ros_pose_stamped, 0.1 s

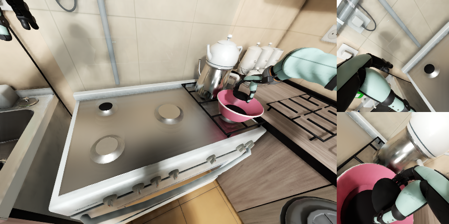R 494 -520 141, -1 1 -100, 99 -15 -1, 68, tips 12 -1 104, 18 80 105, 3 80 106. L 561 114 346, 0 1 -100, -100 0 0, 81, tips 13 10 103, 18 -89 104, 3 -90 105. Camera 225 -37 402, 66 -33 -68, -37 -92 10
right_pose: {position: {x: 0.4935, y: -0.5205, z: 0.1406}, orientation: {x: -0.757, y: -0.654, z: 0.000, w: 0.004}}
right_gripper: {position: 0.0681}
right_thumb: {thumb_x: 0.0121, thumb_y: -0.0006, thumb_z: 0.1044}
right_index: {index_x: 0.0177, index_y: 0.0801, index_z: 0.1050}
right_middle: {middle_x: 0.0032, middle_y: 0.0802, middle_z: 0.1055}
left_pose: {position: {x: 0.5614, y: 0.1143, z: 0.3456}, orientation: {x: -0.708, y: 0.706, z: 0.004, w: 0.001}}
left_gripper: {position: 0.0806}
left_thumb: {thumb_x: 0.0127, thumb_y: 0.0103, thumb_z: 0.1033}
left_index: {index_x: 0.0178, index_y: -0.0890, index_z: 0.1043}
left_middle: {middle_x: 0.0034, middle_y: -0.0895, middle_z: 0.1052}

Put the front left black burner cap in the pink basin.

right_pose: {position: {x: 0.4938, y: -0.5289, z: 0.1405}, orientation: {x: -0.761, y: -0.648, z: -0.002, w: 0.001}}
right_gripper: {position: 0.0533}
right_thumb: {thumb_x: 0.0127, thumb_y: 0.0114, thumb_z: 0.1051}
right_index: {index_x: 0.0171, index_y: 0.0708, index_z: 0.1059}
right_middle: {middle_x: 0.0033, middle_y: 0.0782, middle_z: 0.1055}
left_pose: {position: {x: 0.5612, y: 0.1145, z: 0.3457}, orientation: {x: -0.708, y: 0.706, z: 0.004, w: 0.001}}
